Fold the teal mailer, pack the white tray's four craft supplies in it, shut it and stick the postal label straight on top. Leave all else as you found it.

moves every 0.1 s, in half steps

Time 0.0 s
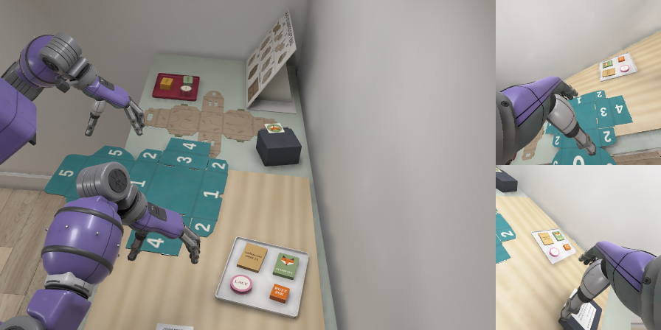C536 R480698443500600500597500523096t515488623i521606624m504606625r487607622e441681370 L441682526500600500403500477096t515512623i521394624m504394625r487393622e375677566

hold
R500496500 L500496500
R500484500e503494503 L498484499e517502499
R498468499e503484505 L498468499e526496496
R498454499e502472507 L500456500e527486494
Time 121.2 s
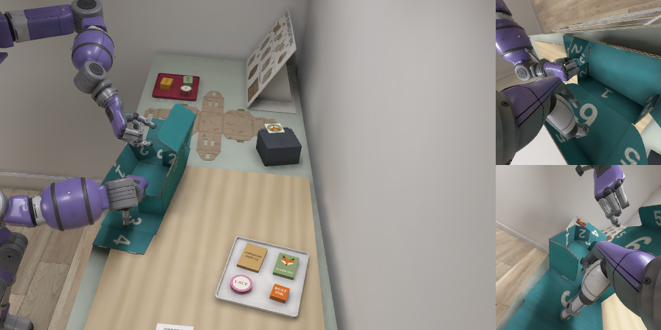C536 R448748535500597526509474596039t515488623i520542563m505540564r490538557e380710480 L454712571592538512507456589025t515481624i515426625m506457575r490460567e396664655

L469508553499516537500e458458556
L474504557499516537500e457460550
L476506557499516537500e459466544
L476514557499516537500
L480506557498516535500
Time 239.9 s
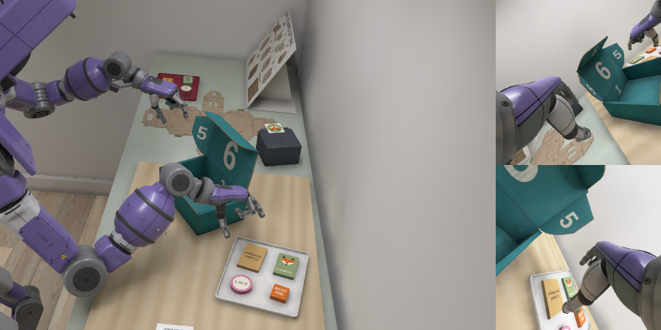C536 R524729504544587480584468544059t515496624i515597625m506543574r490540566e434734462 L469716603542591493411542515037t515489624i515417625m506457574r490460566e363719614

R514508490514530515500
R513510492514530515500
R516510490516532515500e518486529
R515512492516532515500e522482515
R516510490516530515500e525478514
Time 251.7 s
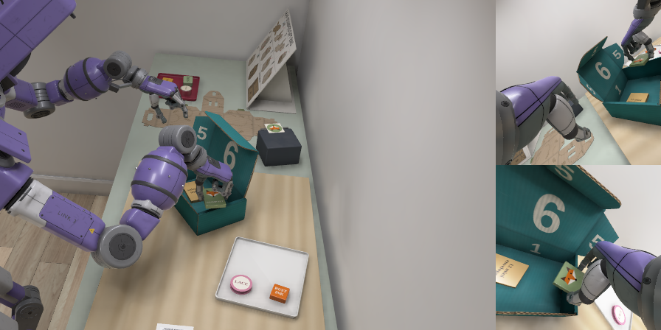C536 R503730532500600499596500526033t515513624i515577625m506545563r490542556e453716463 L469716603542591493411542515037t515489624i515417625m506457574r490460566e363719614

R496582568502470501500
R501594551502476501500
R502584526
R501566509
R500536500
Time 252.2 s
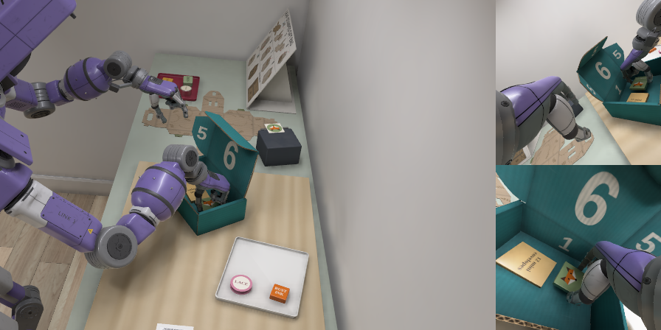C536 R503750543500600500591500542033t515513624i515577625m506545563r490542556e448722467 L469716603542591493411542515037t515489624i515417625m506457574r490460566e363719614

hold
R500502500
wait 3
Rt501506500i501494500
R501500498t499500500i500499500
Rt500499500i500501500
R500498500t500499500i500502500
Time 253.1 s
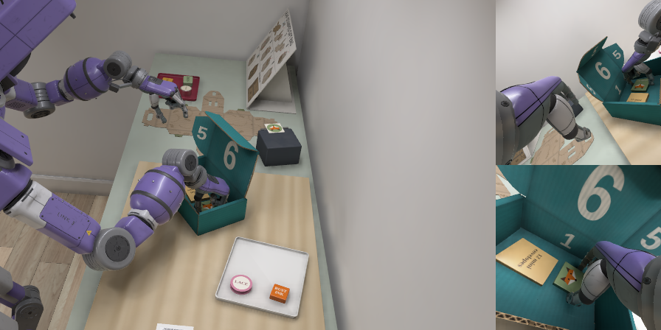C536 R503752542500600500591500542036t515511625i515578625m506545563r490542556e448722467 L469716603542591493411542515037t515489624i515417625m506457574r490460566e363719614

R500496500t500498500i500502500
R502488501t500498500i500503500
R504458493t500493500i500509500m500499504r500499504
R506426481500498500500t500488500i500514500m500500506r500498506e524470489
R512416455i500513500m500500506r500498506
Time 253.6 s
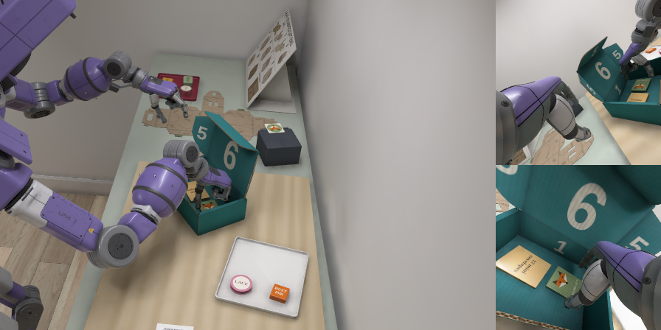C536 R503744541500600500591500542047t515504625i515588626m506544567r490541559e450719466 L469716603542591493411542515037t515489624i515417625m506457574r490460566e363719614

R519426431500496500500t500495500m500500506r500499506
R525440413500496500500m500499505
R527446408500496500500
R528454404499494502500r500500501
R528464402497494501500m500500501
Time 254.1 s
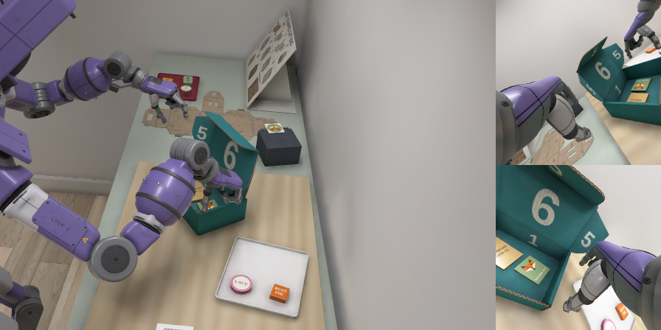C536 R510727518500600500589500546056t515498625i515595626m506543574r490540566e453713451 L469716603542591493411542515037t515489624i515417625m506457574r490460566e363719614

R531476399498494499500
R532488397500494500500
R533506395500492500500
R533522399500492500500
R535538402500492500500
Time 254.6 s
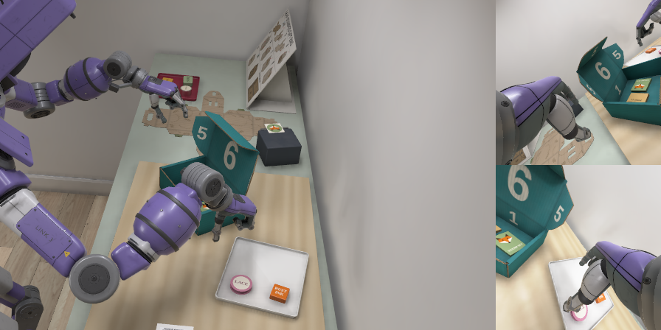C536 R518727492500600500586500552056t515498625i515595626m506543574r490540566e449709433 L469716603542591493411542515037t515489624i515417625m506457574r490460566e363719614

R533546408500490500500
R529554419500488500500
R527556433500488500500
R517556457
R508550481
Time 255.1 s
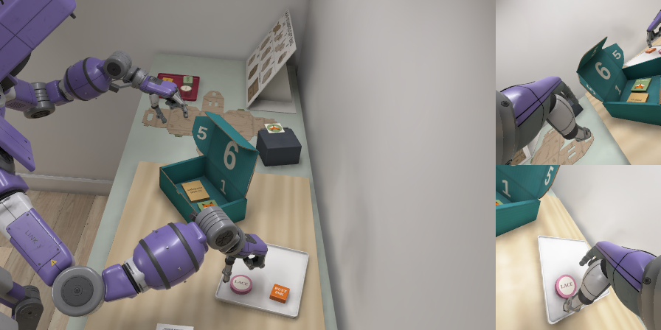C536 R525741475500600500581500559056t515498625i515595626m506543574r490540566e443709425 L469716603542591493411542515037t515489624i515417625m506457574r490460566e363719614

R501532496
hold
hold
hold
R499522502t500504500i500495500
R499542502t500510500i500490500
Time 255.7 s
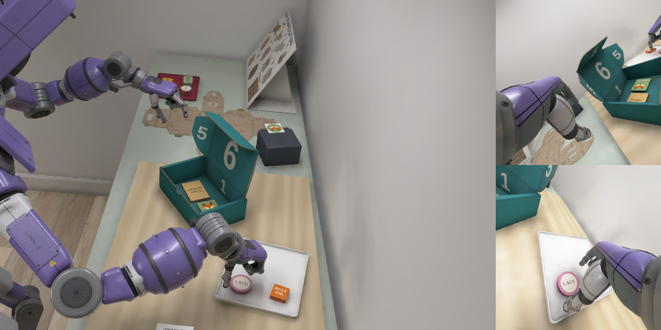C536 R525744475500600500581500558056t515499625i515595626m506543574r490540566e442711425 L469716603542591493411542515037t515489624i515417625m506457574r490460566e363719614

R499546502t500510500i500489500
R502528501t500510500i500489500
R500516500t500509500i500489500
Rt500509500i500490500
Rt500509500i500495500
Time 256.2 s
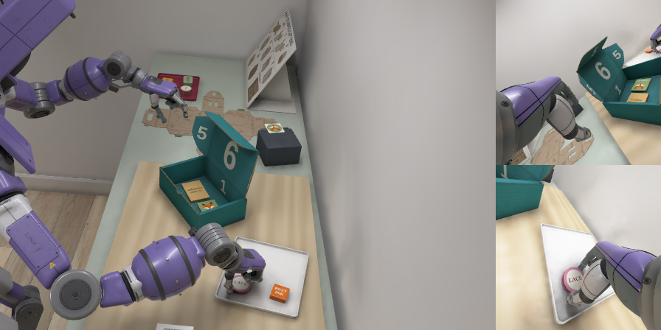C536 R525751475500600500581500558032t515513625i515577626m506543574r490540566e441713426 L469716603542591493411542515037t515489624i515417625m506457574r490460566e363719614

Rt501499500
Rt501503499i501493499m500500498r500501499
Rt501507499i502488498m500500497r500500497
Rt500509499m500500497
Rt500513498i501488498m500500497r500500497
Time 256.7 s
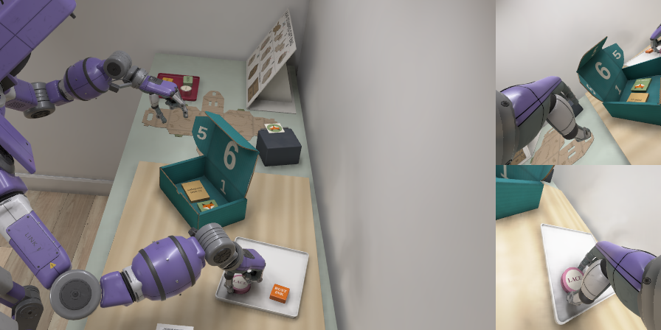C536 R525751475500600500581500558030t515513624i515574625m506543572r490540564e441713426 L469716603542591493411542515037t515489624i515417625m506457574r490460566e363719614

R497496501m500500497r500500497
R492468519m500500497r500500497
R486440540t501512499i501488498m500500497r500500497
R475436568e519486514
R467452586m500500497r500501497e519496525
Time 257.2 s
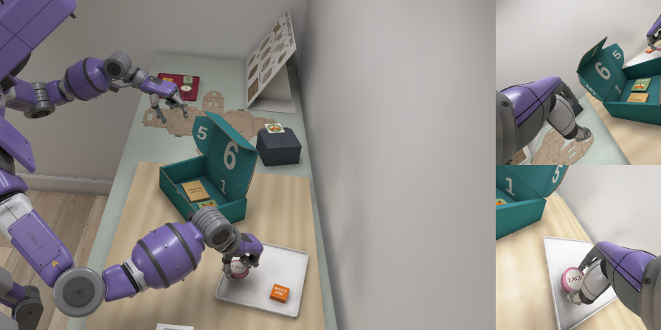C536 R522743482500600500581500558029t515515624i515574625m506543567r490540559e443711427 L469716603542591493411542515037t515489624i515417625m506457574r490460566e363719614

R462464595
R463468593m500500497
R463464593m500501498r500501499
R464466596
R464468596
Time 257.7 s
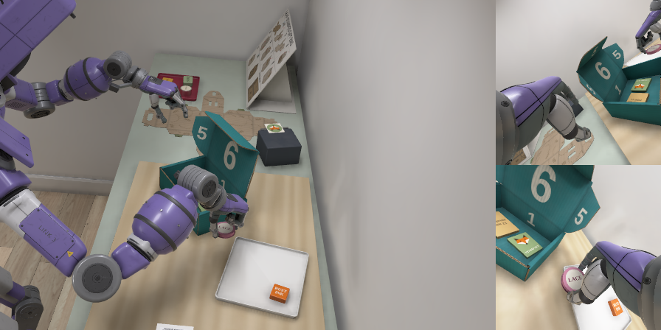C536 R512734506500600500581500558029t515515624i515574625m506544563r490542556e449713438 L469716603542591493411542515037t515489624i515417625m506457574r490460566e363719614

R462472597m500501499r500501499
R462476597
R461482599
R462492597
R460500601
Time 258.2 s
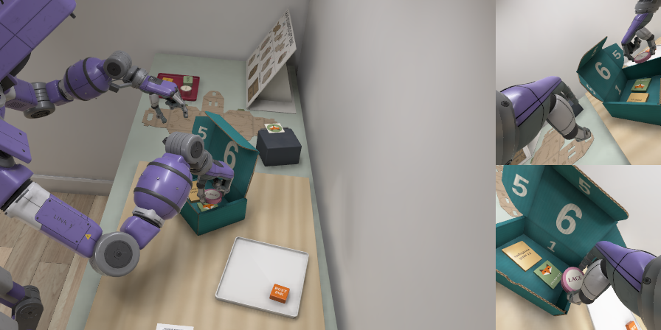C536 R503728529500600500581500558030t515515624i515574625m506545562r490543555e453714457 L469716603542591493411542515037t515489624i515417625m506457574r490460566e363719614

R462510597
R462520597
R463532591
R466544588
R472564571
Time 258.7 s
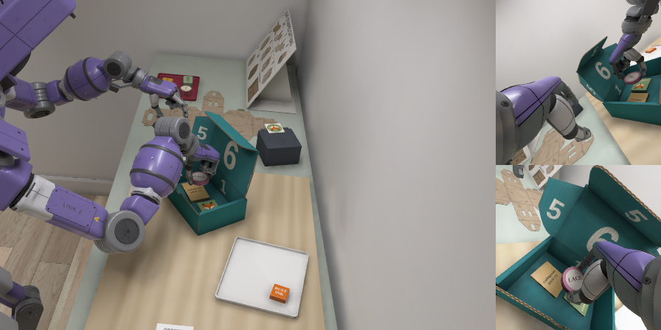C536 R493734555500600500581500558030t515515624i515574625m506545562r490543555e451716476 L469716603542591493411542515037t515489624i515417625m506457574r490460566e363719614

R480578552
R490572526
R496554507e489514496
R500530500
hold
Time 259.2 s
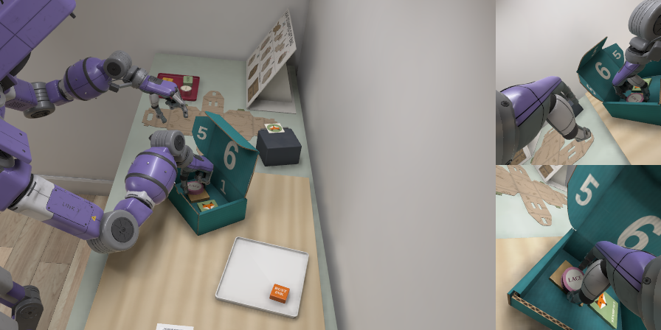C536 R490749562500600500581500558030t515515624i515574625m506545562r490543555e447721479 L469716603542591493411542515037t515489624i515417625m506457574r490460566e363719614

hold
hold
Rt500506499i501494499
Rt499500500i501500500
R500500500t500499500i500501500
R500498500t500499500i500502500
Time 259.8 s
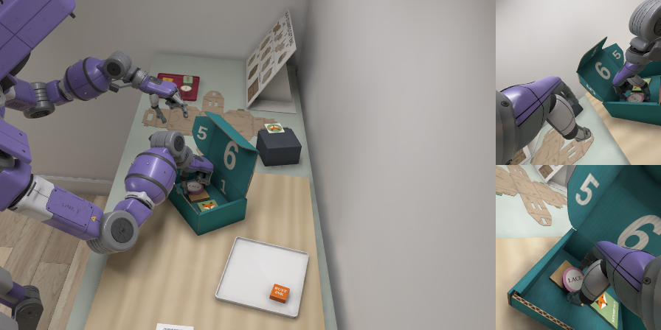C536 R490749562500600500581500558032t515513624i515575625m506545562r490543555e447721479 L469716603542591493411542515037t515489624i515417625m506457574r490460566e363719614

R500496500t501499500i500502500
R501490498t501498500i500503500
R505460491t500493500i500510500m500499504r500499504
R509430478500504500500t500490500i500512500m500498507r500499505
R518430449500512500500t500494500m500499508r500499506
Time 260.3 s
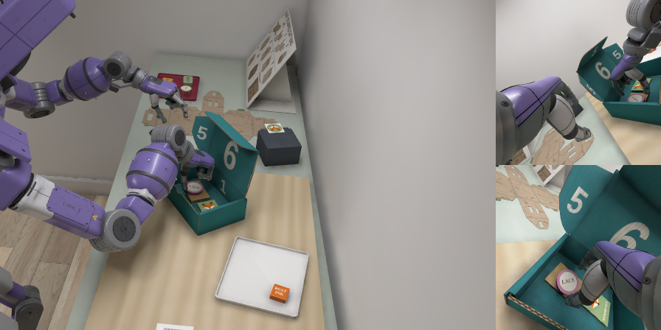C536 R491742560500600500582500558043t515506624i515585625m506544566r490542559e449719478 L469716603542591493411542515037t515489624i515417625m506457574r490460566e363719614

R526450422499522502500t500498500m500500506r500499506
R536466404499526502500m500500505r500499505
R540474404500526500500i500501500
R545480403498526499500r500499502
R549482404498528499500e510488442
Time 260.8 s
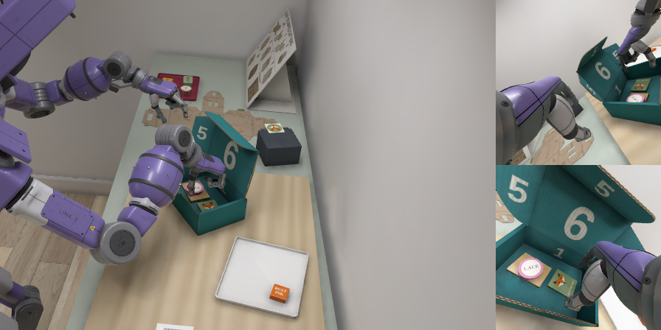C536 R500732538500600500592500539047t515504624i515589625m506543574r490540565e451717466 L469716603542591493411542515037t515489624i515417625m506457574r490460566e363719614

R552486405500528500500
R556490408500526500500
R560494408499526502500
R561498412498526499500
R563502411498528499500
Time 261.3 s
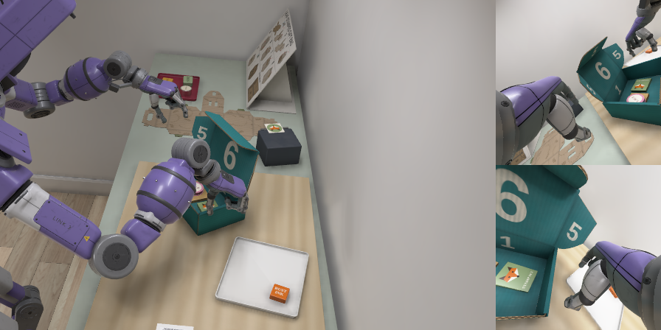C536 R514730514500600500599500516047t515504624i515589625m506543574r490540566e453714453 L469716603542591493411542515037t515489624i515417625m506457574r490460566e363719614

R564504415500528500500
R567506414500528500500
R566508416500526500500
R564512415498526499500
R563514417499526497500e507480483
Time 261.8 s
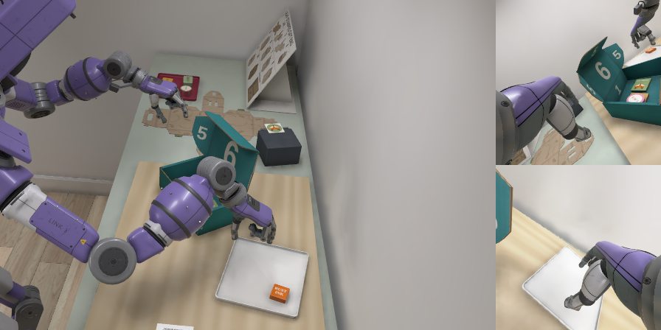C536 R529731495499600500600501495047t515504624i515589625m506543574r490540566e454711448 L469716603542591493411542515037t515489624i515417625m506457574r490460566e363719614

R567514414499528497500
R565518413501528498500
R558528422500526500500
R549536431500522500500
R532542458498514499500
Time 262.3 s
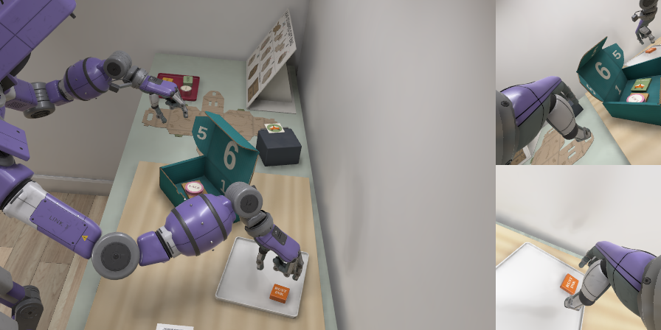C536 R546738472499600500595501470047t515504624i515589625m506543574r490540566e456706448 L469716603542591493411542515037t515489624i515417625m506457574r490460566e363719614

R515544479
R503530497
hold
hold
hold
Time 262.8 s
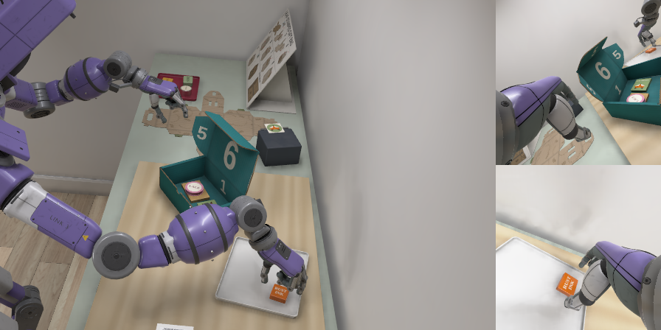C536 R548744469500600500595500468047t515504624i515589625m506543574r490540566e456707448 L469716603542591493411542515037t515489624i515417625m506457574r490460566e363719614

R497522503t500506500i500493500
R497542503t500511500i500488500
R497546503t500512500i500487500
R499530502t500511500i500488500
R499514502t500509500i500489500
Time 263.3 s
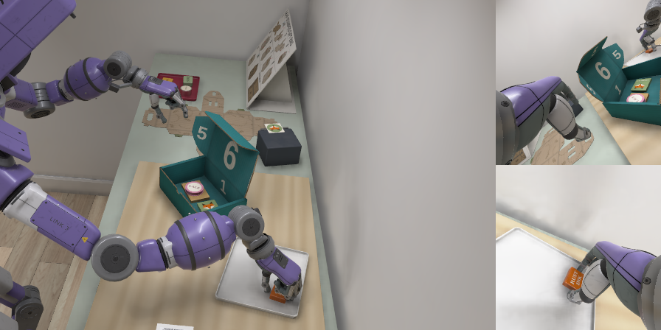C536 R548751470500600499595500468025t515518624i515573625m506543574r490540566e455709449 L469716603542591493411542515037t515489624i515417625m506457574r490460566e363719614

Rt500509500i500495500
Rt500501500i500499500
Rt500501499i501495499r500500499
Rt501505499i502490498m500500497r500500497
Rt501509498i502487497
Ri501489498m500500497r500500497
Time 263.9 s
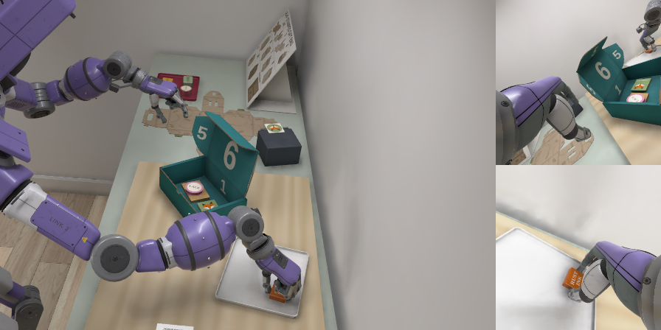C536 R548751470500600499595500468022t515519624i515570625m506543571r490540564e455710449 L469716603542591493411542515037t515489624i515417625m506457574r490460566e363719614

Rt501512498i501489498m500500497r500500497
R497496503m500500497r500500497
R488472519500496500500t501511498m500500497r500500497
R477446541500490500500m500500497r500501497
R461448565500484500500
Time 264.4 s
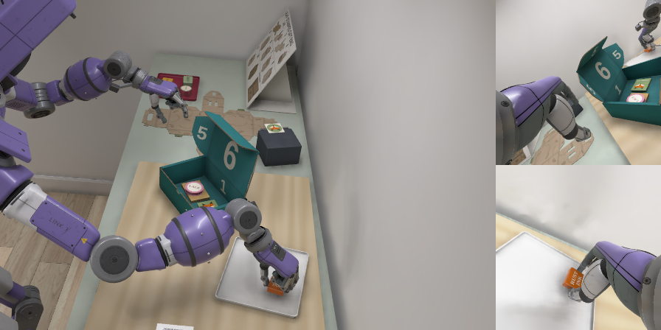C536 R545746474500600499596500471022t515520624i515570625m506543567r490540559e454710449 L469716603542591493411542515037t515489624i515417625m506457574r490460566e363719614

R449466585502480501500m500500497r500501498e492510498
R441478590502478501500
R442474587500478500500
R437472587500478500500m500501499r500501499
R436468585499478502500
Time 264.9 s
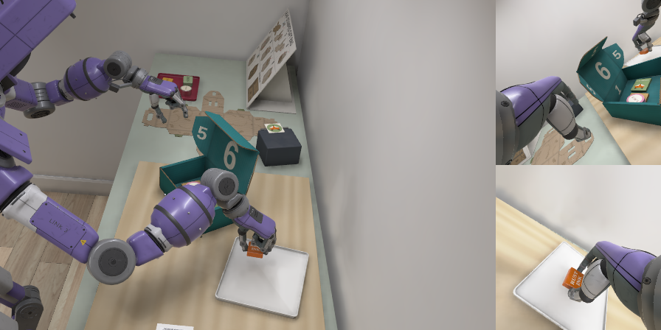C536 R532739493501600500599499487022t515520624i515570625m506543564r490541557e452713450 L469716603542591493411542515037t515489624i515417625m506457574r490460566e363719614

R434466584501476503500
R437466581501476503500m500501499r499501499
R437468583500474500500
R438472584500474500500e507500531
R439486590500472500500e505500537
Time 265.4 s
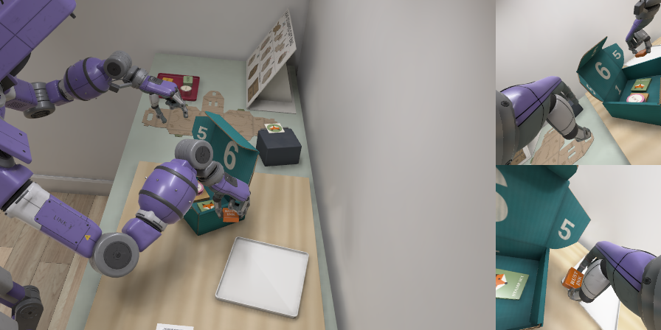C536 R514730517501600500599499511023t515520624i515570625m506545563r489543555e453715457 L469716603542591493411542515037t515489624i515417625m506457574r490460566e363719614

R447500590499470502500
R456518593499468502500
R467540592502470501500
R476566576502476501500
R485578554500482500500
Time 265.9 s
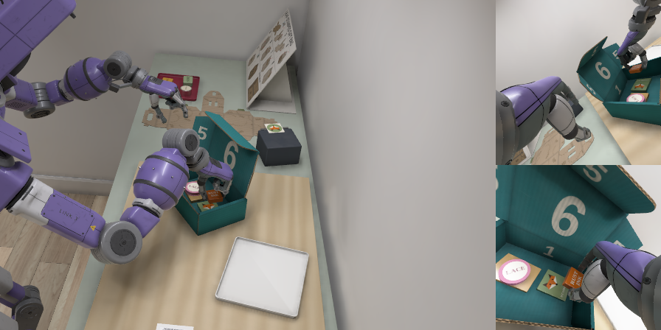C536 R504737539500600500594500535023t515520624i515570625m506545563r489543555e451717467 L469716603542591493411542515037t515489624i515417625m506457574r490460566e363719614

R493576529500490500500
R496560511
R499532502
hold
R501502498
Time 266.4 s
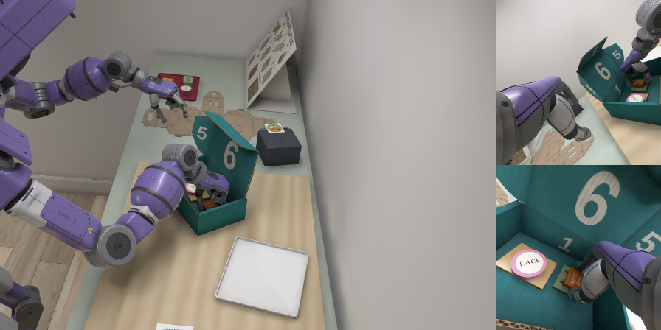C536 R503749543500600500592500539023t515520624i515570625m506545563r489543555e448722469 L469716603542591493411542515037t515489624i515417625m506457574r490460566e363719614

hold
Rt501508499i501491498
Rt500503500i500497500 L505496497499496496500
R500500500t500499500i500501500 L510492495501490490500
Rt500499500i500501500 L513488493502486488500
R500498500t500498500i500502500 L512488495502486488500
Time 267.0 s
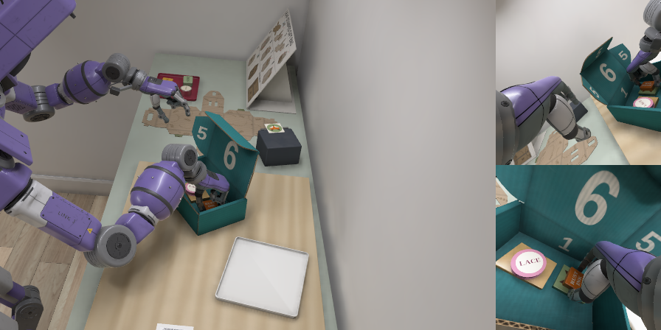C536 R503749543500600500592500539025t515518624i515572625m506545563r489543555e448722468 L471714603547588497413548509037t515489624i515417625m506457574r490460566e363721612

R502496501t500498500i500502500 L513486493500488485500
R502488501t500495500i500507500m500499502r500499502 L513488493500488485500
R503456499t500493500i500510500m500499505r500499505 L513488493500488487500
R504426495503498497500t500495500m500500506r501497506e522474496 L512486495500488487500
R508420488510492488500m500500506r501498506e517480474 L513488493502488488500
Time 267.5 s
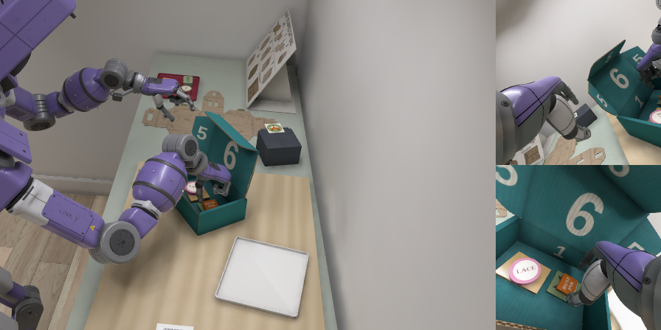C536 R503739543502600501592498540037t515511624i515582625m506544568r490540561e450719469 L475710602558582502418558500037t515489624i515417625m506457574r490460566e365725608

R510436480517486478500m500500506r500499505e503496451 L513490493502486488500
R512444474521482473500m500499505r500500504e494504437 L513488492502486488500
R515444471521482473500 L513486493500488485500
R518438470521482473500 L514488494500488485500
R520438469521484473500 L514490496502486488500
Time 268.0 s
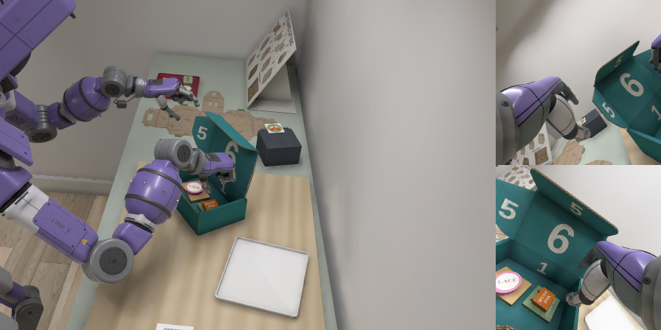C536 R508723537523595520581470551037t515511624i515583625m506543574r490540566e450718454 L478707600566575510426567492037t515489624i515417625m506457574r490460566e368731600

R525438468522484471500 L513488493502486488500
R532438466522482471500 L513488493502488488500
R536444465522482471500 L514488494500488487500
R542450467521482473500 L516490497500488487500
R550462467521482473500 L518490497501488490500
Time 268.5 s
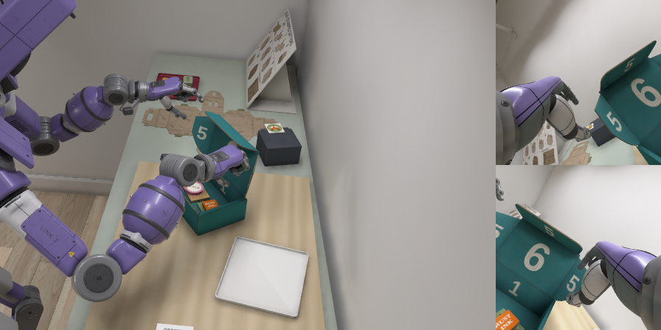C536 R517708529540581542561442554037t515511624i515583625m506543574r490540566e447716440 L482704599572567518435574485037t515489624i515417625m506457574r490460566e372736591

R558468468521482473500 L520492498501490490500
R563476471522482471500 L527494500
R564482484521484473500 L534498504
R563488511514490481500 L537498507
R561492534 L536502507
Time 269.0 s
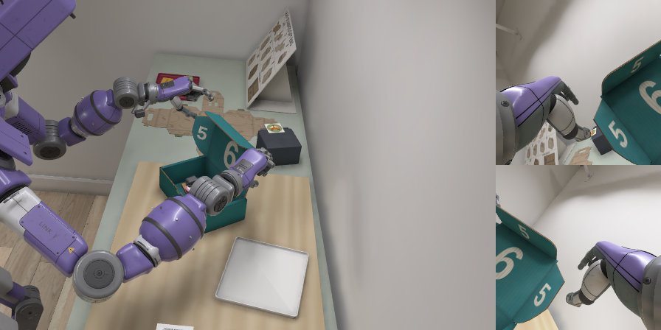C536 R534702527549565559541424550037t515511624i515583625m506543574r490540566e450708434 L490702600574565521438576483037t515489624i515417625m506457574r490460566e379735587

R535496534 L524500505
R514500517
hold
hold
hold
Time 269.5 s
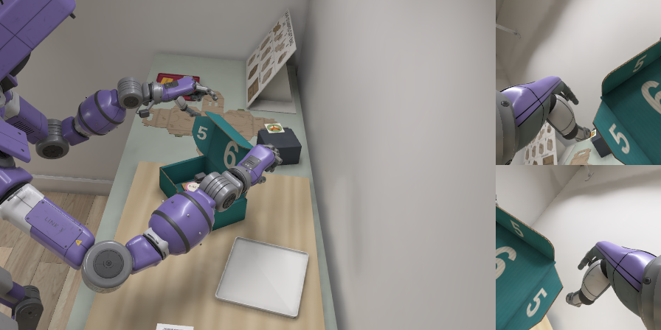C536 R537702530549564559541423550037t515511624i515583625m506543574r490540566e453706439 L492702600574564521438576483037t515489624i515417625m506457574r490460566e381734587

R499500502
hold
L499500502
hold
hold
hold
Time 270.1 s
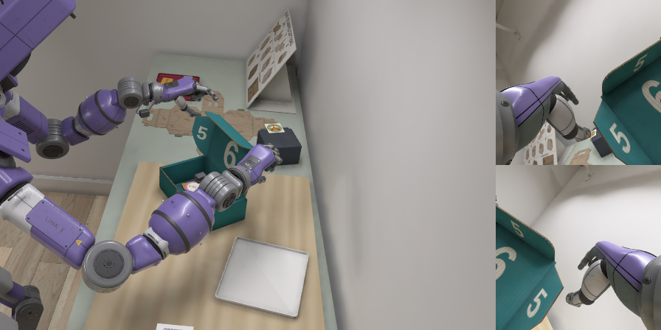C536 R537702530549564559541424550037t515511624i515583625m506543574r490540566e453706439 L492703601574564521438576483037t515489624i515417625m506457574r490460566e381734587

L505500489501506498500
R499500502 L510500480501510496500
R493500510503494499500 L505500476
R486500519503490499500e506482494 L497498476
R471498518503492499500e499490489 L494496471
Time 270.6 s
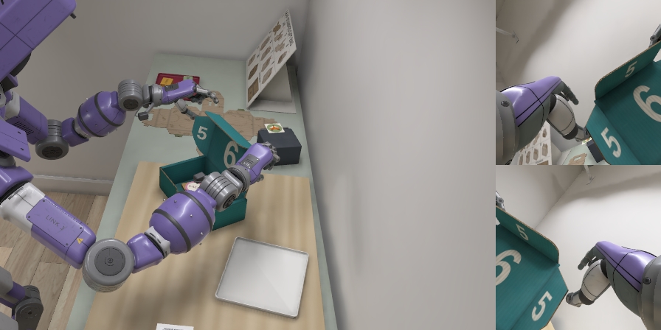C536 R535702532547564561539423550037t515511624i515583625m506543574r490540566e454705438 L493702596575563518438578486037t515489624i515417625m506457574r490460566e381735587

R457494516e488512490 L494494465
R455496517497500501500e485526500 L499496462499500504500e510502486
R464498520492500506500e495520511 L505498464498500508500e518492503
R477498526484496512500 L516500469497502518500e533476516
R485502529478492516500 L520502475494506525500
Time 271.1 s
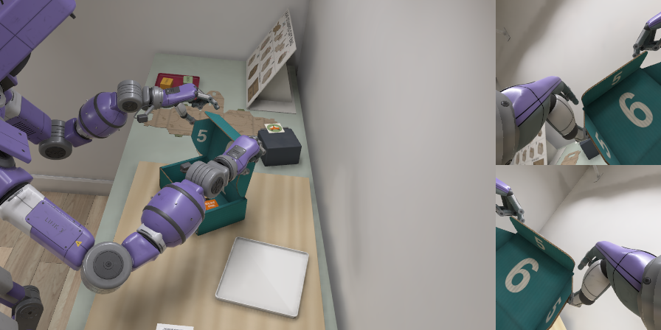C536 R526702538542570558541429557037t514511624i515583625m506543574r490540566e453707439 L494702587570570516432572485038t514489624i515417625m506457574r490460566e385734585

R494500519484494512500 L515500486496506520500
Rt502500500 Lt502500500
hold
Rt503500501
Lt503499500
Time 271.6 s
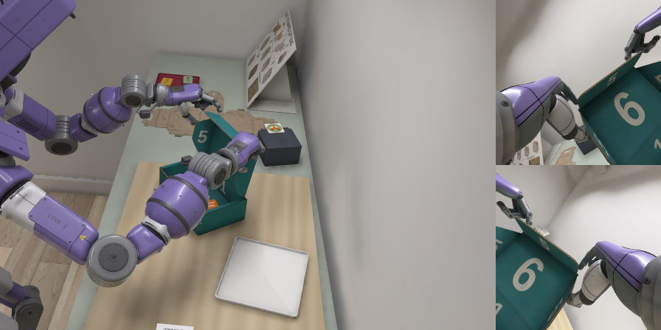C536 R525702539538575555542433562038t514510624i515583625m506543574r490540566e455704441 L495702586566574514427567486038t514490624i515417625m506457574r490460566e389730587

R497502501499500502500 L499502496499500502500
R483508501492496506500t503501500 L495508482498504512500t503499500
R466514500484494512500 L491514468495508522500
R465516498484496512500 L487516469496506520500t503500500
R470516495489498509500t504500500 L482516476498502514500
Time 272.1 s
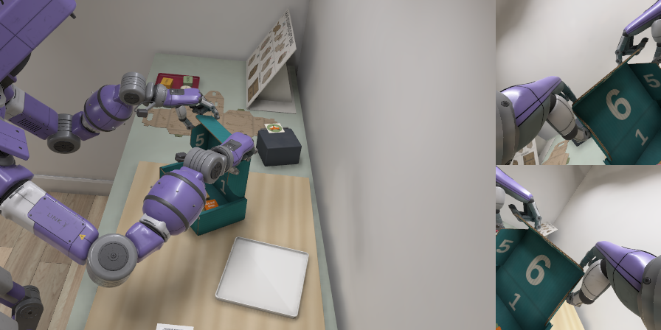C536 R519705539531582548545442568037t514511625i515583625m506543574r490540566e455703440 L492705580557582510419558487038t514489624i514417625m506457574r490460566e391729587

R472518489495500503500 L477518480498500506500
R472522483501500498500 L472520481499500497500t503500500
R469526480508500496500 L469526480500500492500
R469528478513500493500 L469528480502500488500t504500500
R471530478515500492500 L468532482503500484500
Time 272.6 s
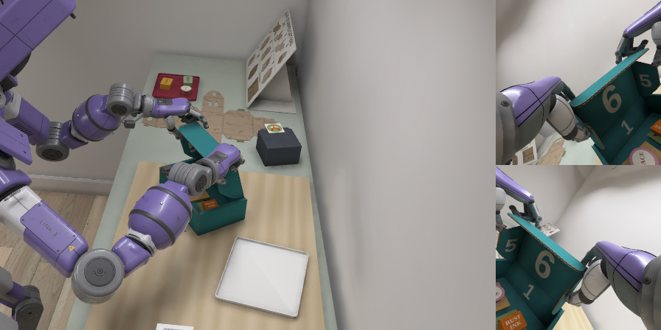C536 R512711534534579552543438566037t516511625i515583625m506543574r490540566e450706432 L485710575561579510422562488037t515489624i514417625m506456574r490460566e383735585

R473532479516500490500 L471532485503500482500t503500501
R474532482516500490500 L473538485503500482500
R478534485516500490500 L478542489502498482500
R483536486516500490500t502499500 L482546490502498482500
R485540489513500492500m500500501 L486546491503500484500t502501500m501501500
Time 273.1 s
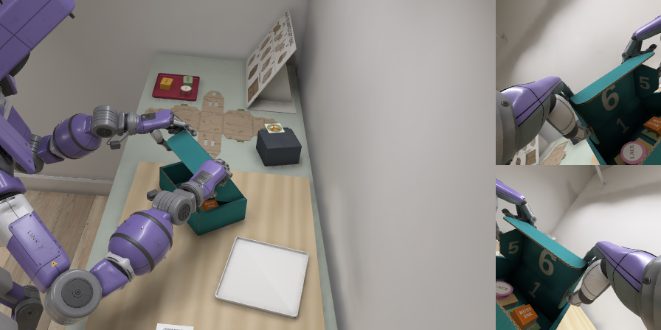C536 R506718530540567562536426557037t516511625i515583625m506543574r490540566e440713425 L478718572573567512434574489037t516489625i514417625m506456574r490460566e367743578

R491544489503496499500 L487548494500506500500
R493544487489492507500t501499500 L485548500497508516500t501501500
R495530488477486514500m499500500 L487534502498512527500
R493514487470484516500 L485516500498516533500
R495502488470486516500t500501500 L489500496498516533500i501502501m499499500
